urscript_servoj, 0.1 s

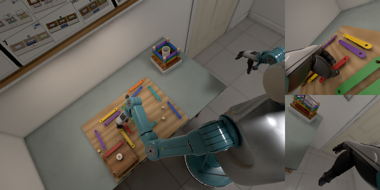R joints 13 17 -8 136 11 -104 18, 414 -228 168, 0 0 -100, 100 0 0, 96, tips 15 -12 123, 21 106 124, 4 106 125. L joints 13 42 -2 84 4 -101 102, 367 588 35, -1 4 -100, 33 -94 -4, 24, tips 15 -28 124, 21 -67 126, 4 -66 125. Torso joints 339. Base. Camera -4 452 1070, 45 -4 -89, -31 -94 -12
servoj([0.2250, 0.2925, -0.1413, 2.3758, 0.1841, -1.8066, 0.3152]) # right
rq_move(0) # right
set_thumb([0.015, -0.012, 0.123]) # right
set_index([0.021, 0.106, 0.124]) # right
set_middle([0.004, 0.106, 0.125]) # right
servoj([0.2280, 0.7372, -0.0282, 1.4581, 0.0651, -1.7677, 1.7764]) # left
rq_move(192) # left
set_thumb([0.015, -0.028, 0.124]) # left
set_index([0.021, -0.067, 0.126]) # left
set_middle([0.004, -0.066, 0.125]) # left
set_torso([0.339])
set_base([0.000, 0.000, 0.0000])

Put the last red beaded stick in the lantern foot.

servoj([0.2225, 0.7275, -0.0337, 1.4396, 0.0577, -1.7453, 1.7818]) # left
rq_move(191) # left
